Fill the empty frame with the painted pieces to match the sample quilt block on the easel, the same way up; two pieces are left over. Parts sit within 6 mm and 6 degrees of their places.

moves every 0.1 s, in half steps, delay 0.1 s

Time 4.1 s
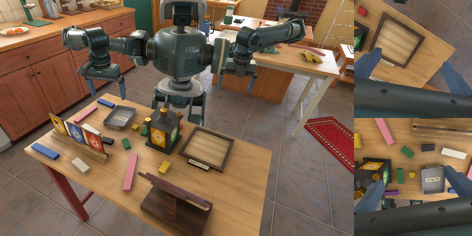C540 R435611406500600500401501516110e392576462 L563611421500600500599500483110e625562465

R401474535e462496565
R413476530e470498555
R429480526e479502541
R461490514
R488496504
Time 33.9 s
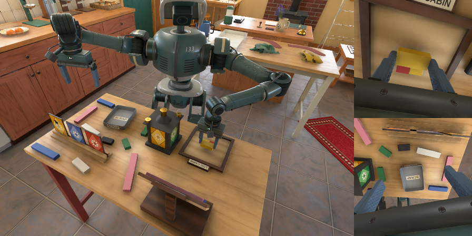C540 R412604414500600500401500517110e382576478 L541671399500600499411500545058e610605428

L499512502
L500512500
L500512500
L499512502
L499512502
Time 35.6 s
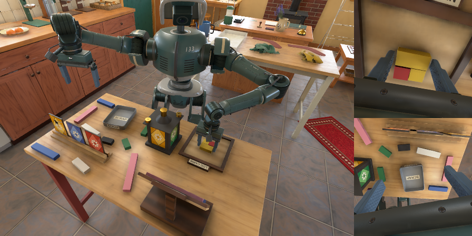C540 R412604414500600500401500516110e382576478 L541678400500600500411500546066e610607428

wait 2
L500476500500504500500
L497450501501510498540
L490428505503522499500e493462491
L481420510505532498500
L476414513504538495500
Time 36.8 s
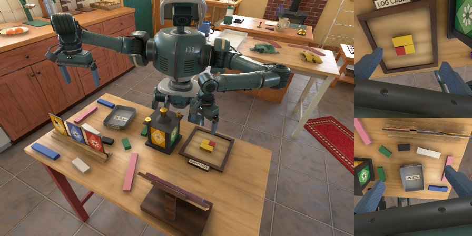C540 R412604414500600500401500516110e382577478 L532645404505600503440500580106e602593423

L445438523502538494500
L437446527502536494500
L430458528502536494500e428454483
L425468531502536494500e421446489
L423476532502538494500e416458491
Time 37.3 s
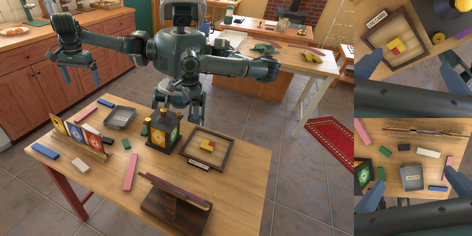C540 R412604414500600500401500516110e382576478 L517628411510599503471500596106e585582417

L421482531501538496500e414464497
L421484531499536496500e413460505
L420486533499536496500e410470508
L418494532499538496500
L419502531499538496500
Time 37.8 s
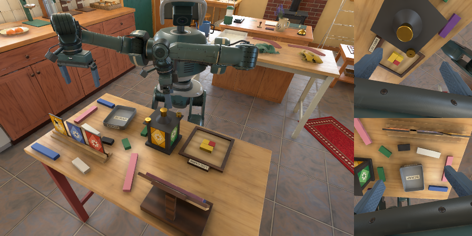C540 R412604415500600500401500517110e382576478 L495623420516599499506500600106e561572417

L427522527499536496500
L434546525499532496500
L439570523499520497500
L446588521
L458598517
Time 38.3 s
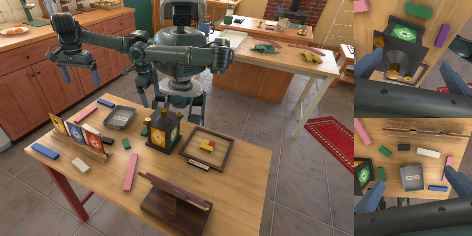C540 R412604414500600500401500517110e382576478 L475632428519598493536500593106e538576420

L471602511
L483606507e476562496
L490606505e485566495
L493594502e488556498
L496576501e494538500
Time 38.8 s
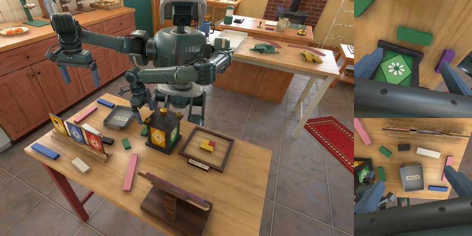C540 R412604414500600500401500516110e382576478 L468660431519598493536500593106e529592420

L500542500e498522499
Le503506499
L500500500
hold
L500500500
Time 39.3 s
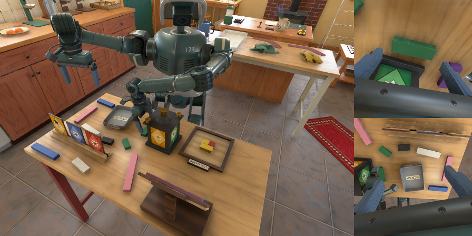C540 R412604414500600500401500517110e382576478 L467671431519598493536500593106e528597420

L500506500
L498514499
L498520499501502503500
L498522499
L500522500
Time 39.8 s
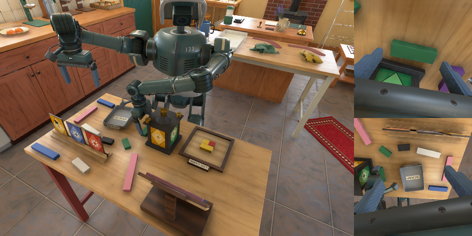C540 R412604414500600500401500517110e382576478 L467674431518598493537500593106e528599420

L500522500
L500518500
L500510500
hold
hold
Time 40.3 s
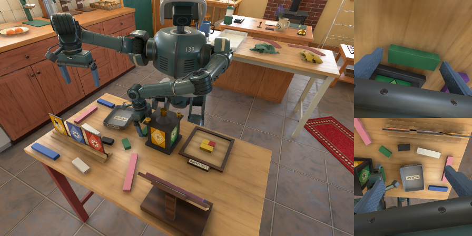C540 R412604414500600500401500516110e382576478 L467679431518598493537500593106e527602420

L500500500500500500460
L500500500500500500460
L500500500500500500460
L500500500500500500460
L500500500500500500460
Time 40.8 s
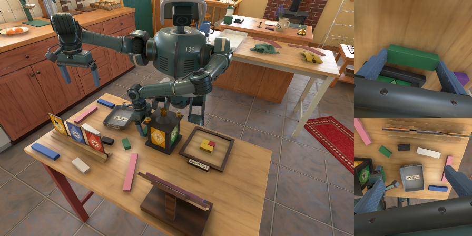C540 R412604414500600500401500516110e382576478 L467679431518598493537500593089e527602420

L500500500500500500490
L500500500500500500490
L500500500500500500490
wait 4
L499474502
L499444502
L500416500
L502400501501500498500
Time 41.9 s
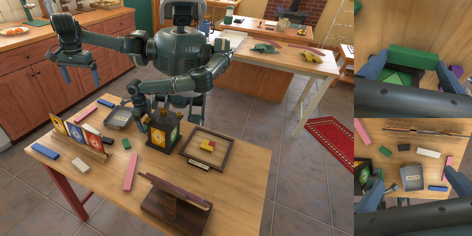C540 R412604414500600500401500517110e382576478 L467670431518598493537500593088e528598420

L503392499
L505392498
L513394498
L522398497
L532400492499490497500
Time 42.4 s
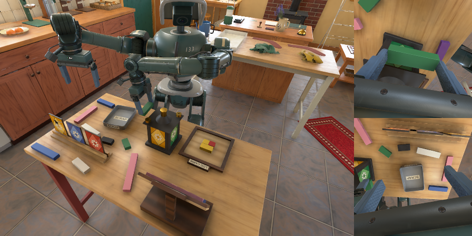C540 R412604414500600500401500517110e382576478 L469641431518598493537500593088e532584420

L544408490499480497500e543430509
L557422489500472500500e557432507
L569436486500466500500e569440508
L583458483501462498500e580450507
L590480481501462498500e589470502
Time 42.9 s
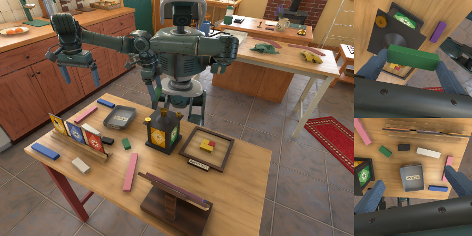C540 R412604414500600500401500516110e382576478 L484619427519598497514500599088e546567421

L594504480500462500500e593494495
L592524480500462500500e591508494
L590536481501462498500
L585540482501464498500
L583548483500464500500
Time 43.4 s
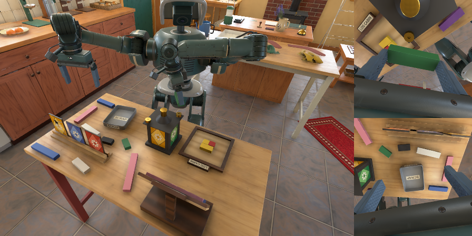C540 R412604414500600500401500516110e382576478 L509624422520598504478500598088e571565421

L578554483500462500500
L574560484501462498500
L571564485500462500500
L569566484498464499500
L567568486498464499500
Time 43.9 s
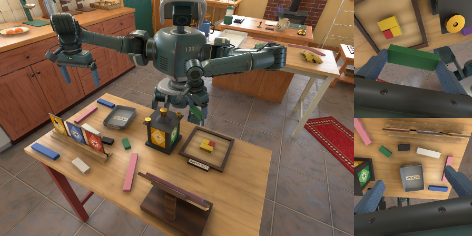C540 R412604414500600500401500517110e382576478 L530640417517598511445500584088e592574423

L562570486500462500500
L560572485500462500500
L558576487500462500500
L553576487500464500500
L540570489498468499500
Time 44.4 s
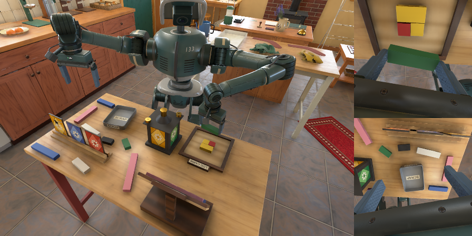C540 R412604414500600500401500517110e382576478 L547660414512598517419500559088e608585428

L525560494498474499500
L511536498500486500500
L504510499500496500500
hold
hold
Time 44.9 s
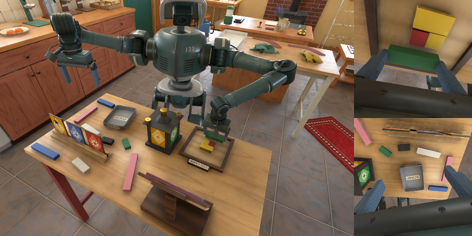C540 R412604414500600500401500517110e382576478 L552671413510598518411501546088e612592430

hold
hold
L498500499
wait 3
L499504502
L501510503
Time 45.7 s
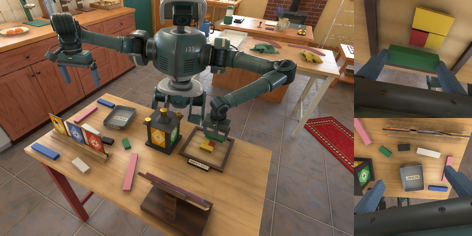C540 R412604414500600500401500516110e382576478 L552671412510598518411501546088e612592430

L501514503
L500512500
L499510497
L499512497
L500512500
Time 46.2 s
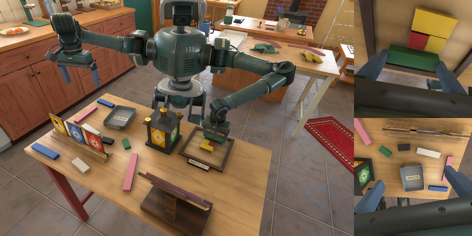C540 R412604414500600500401500516110e382576478 L552674413510598518411501546088e612593429

L500510500
L500510500
L499510497
L499506497
L500504500
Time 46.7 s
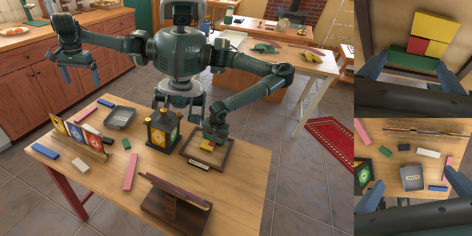C540 R412604414500600500401500517110e382576478 L552677412510598518411501546088e611595429

hold
L500500500
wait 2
L500500500500500500510
L500500500500500500508
hold
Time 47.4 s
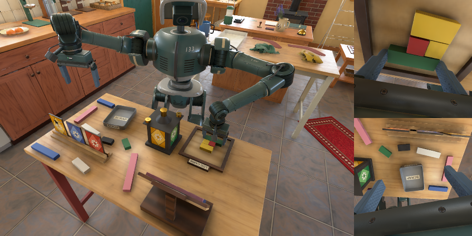C540 R412604414500600500401500517110e382576478 L552677412510598518411501546093e611595428

hold
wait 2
R487518512500502500460 L503480499
R474540527500504500460 L509458499497500501500
R461562539500508500460 L530444494494500504500
R455574548500510500460 L554442485492500506500
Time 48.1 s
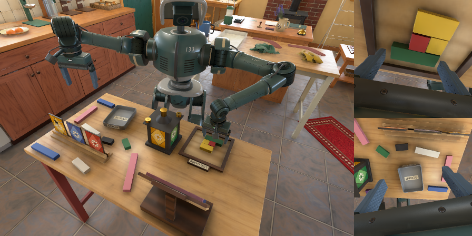C540 R409608417500600500402500518098e380579482 L553673412509598517411501546096e612593430

R452578551500510500460 L571448481492500506500e557488565
R450578550500510500466 L578454479490500503500e554492568
R450580550500510500500 L580460478490500503500
R452580551500510500500 L581464476490500505500
R452580551500510500500 L583464475490500505500
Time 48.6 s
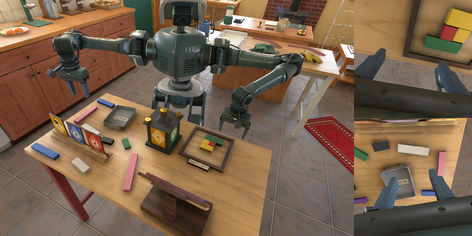C540 R396630431500600500404500527053e373593500 L571659407505600509411500546096e627591447

R452578551500508500500 L580466478490500505500
R452582551500508500500 L571470481492500504500
R453582547500510500500 L557476484495500502500
R454584545500510500500 L531486490
R457586542500510500500 L510496497498500499500
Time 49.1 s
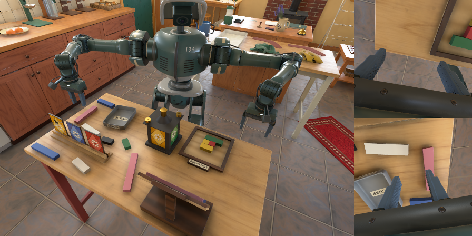C540 R383652445500600499407500536046e373603519 L591650401500600501411499546096e635596462

R467580533500508500500e509514533
R479566522500508500500e505512515
R490536509
R497512503
hold
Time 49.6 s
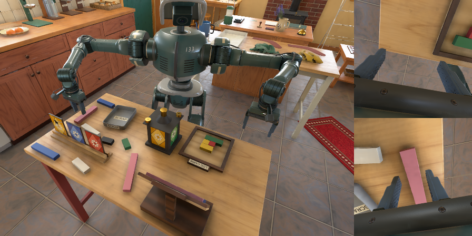C540 R375670452500600500409500542046e375606527 L592650401500600500411500546096e635596463

hold
R500506500
R503512499
R503520499502498501500
R500524500
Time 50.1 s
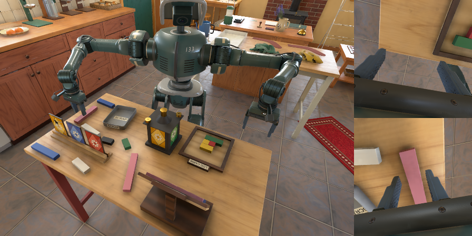C540 R375672452500600500409500542046e375606527 L592650401500600500411500546096e635596463

R500524500
R500522500
R500516500
R500510500
hold
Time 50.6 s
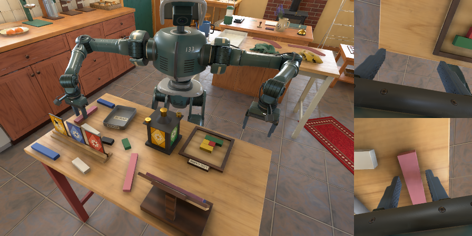C540 R375678452500600500409500542046e374605525 L592650401500600500411500546096e635596463

hold
R500500500500500500460
R500500500500500500460
R500500500500500500460
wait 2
R500500500500500500461
hold
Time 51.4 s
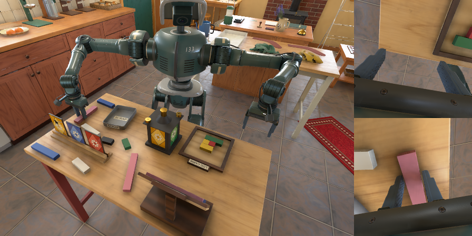C540 R375678452500600500409500542030e374605525 L592650401500600500411500546096e635596463

hold
hold
hold
R503476499500504500500
R507452498500512500500
R522438497500522500500
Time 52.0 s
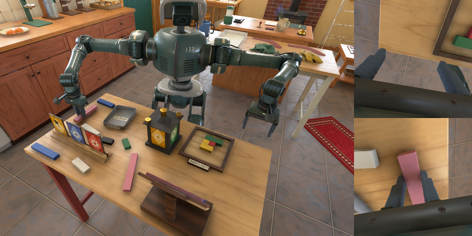C540 R376675452500600500410500544028e374605526 L592650401500600500411500546096e635596463

R541432493500532500500
R555436490501538498500
R562442488501538498500
R568450488501538498500
R572452488500538500500
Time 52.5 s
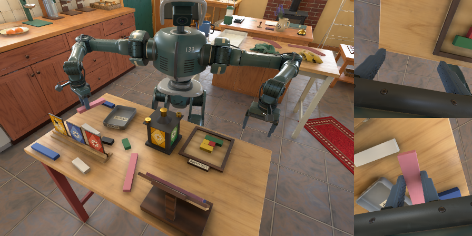C540 R389658450500600500428500570028e374604524 L592650401500600500411500546096e635596463

R573456486500538500500
R575458486501538498500
R575460486501538498500
R575462486501538498500
R577462487501540498500e501468443
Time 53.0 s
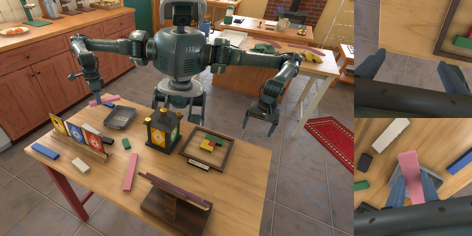C540 R409646446500600500457500590028e372600513 L592650401500600500411500546096e635596462

R577462485500540500500
R576460484500538500500
R577462487501538498500
R575462486499538497500
R575462486499538497500
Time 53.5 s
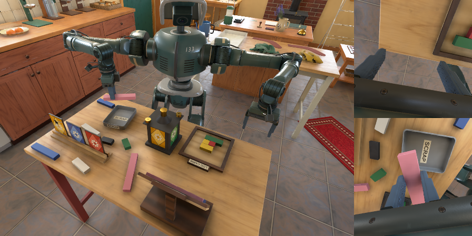C540 R430636442501600500492500600028e374590494 L592650401500600500411500546096e635596462

R576462484501540498500e533448431
R577464485500540500500
R577464485500538500500
R579466486501538498500
R579470486499538497500
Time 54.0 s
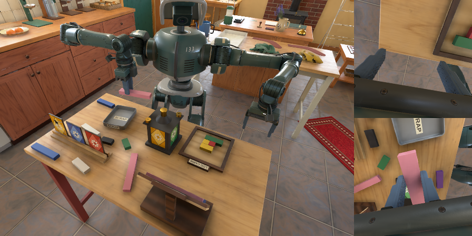C540 R451626438501600500528500596028e383577475 L592650401500600500411500546096e635596462

R579474486498538499500e559450449
R582478485501538498500e566450451
R583482483501538498500
R583488483500538500500
R583492483498538499500
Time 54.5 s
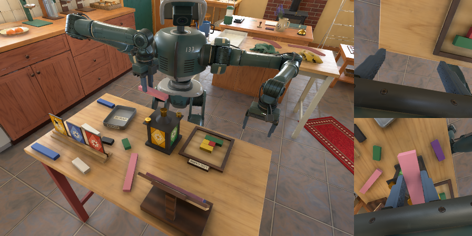C540 R474620434501600499560500580028e400564460 L592650401500600500411500546096e635596462

R583500483499538497500
R584504483501538498500e579474469
R584508485501538498500
R584512485498538499500
R580518484500538500500
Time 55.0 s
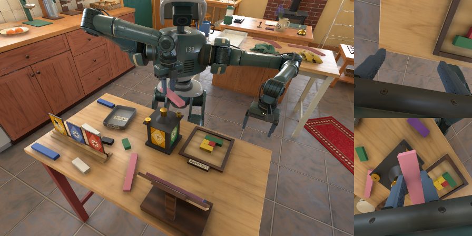C540 R497620430501600499585499553028e422556450 L592650401500600500411500546096e635597462

R581524482501538498500
R576534484499538497500
R570544487498538499500
R562556488500538500500
R551566488501538498500
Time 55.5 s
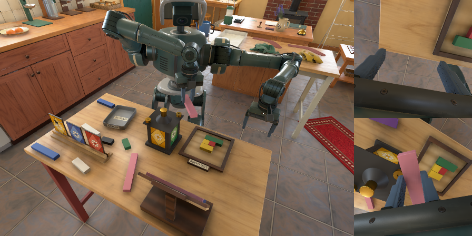C540 R518630425501600499598499520028e444557444 L592650401500600500411500546096e635597462

R539574491499538497500
R532578492498536499500e550522490
R527580495500536500500e550524490
R523582495500538500500
R519584494501538498500
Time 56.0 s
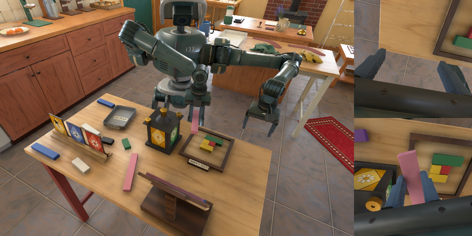C540 R528651423501600499599499484028e459563440 L592650401500600500411500546096e635596463

R517582495501536498500e526556480
R511570498498532499500e509564476
R506560500498528499500e502562477
R503532499500516500500e498536487
R500510500
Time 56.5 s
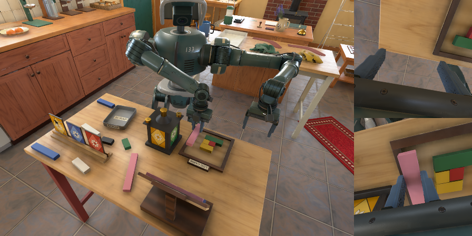C540 R531670423501600499589498455028e465578435 L592650401500600500411500546096e635597463

hold
hold
R499504502
R501510504e498516495
R501512503e494522494
R502512501e494522494
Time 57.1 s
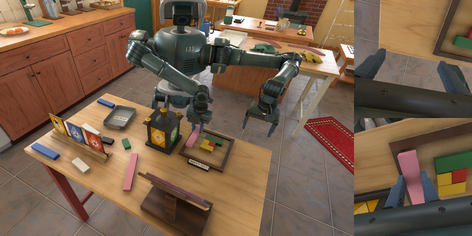C540 R531672423501600499589499455028e465581434 L592650401500600500411500546096e635596463

R503510499e496520494
R501510498e496520494
R501512498e498520495
R501512498e495516496
R499510502e499512497
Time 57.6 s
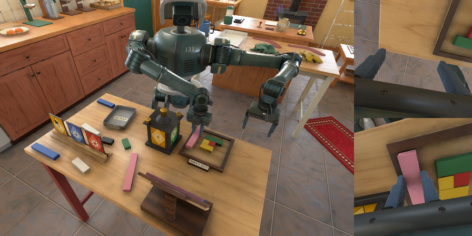C540 R532675423501600499589499455028e464587432 L592650401500600500411500546096e635596463

R497508503
R497506503
R497504501
hold
hold
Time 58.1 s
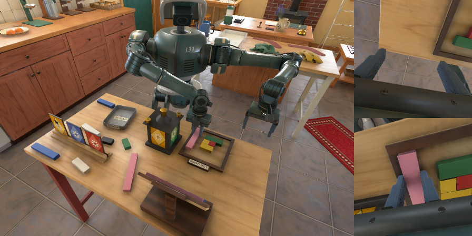C540 R532677423502600499589498455028e463588432 L592650401500600500411500546096e635596463

R497502501500500500510
R497502501500500500508
hold
hold
hold
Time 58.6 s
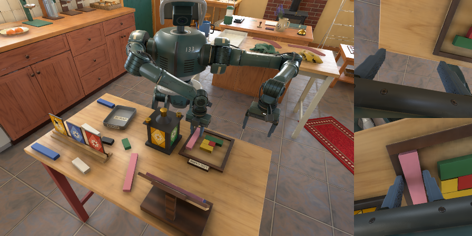C540 R531677423502600499589498455036e463588432 L592650401500600500411500546096e635596463

hold
R502474501
R503444499499500502540
R499416497499502502540 L500500500
R497400497500502500540
R489392494500502500540
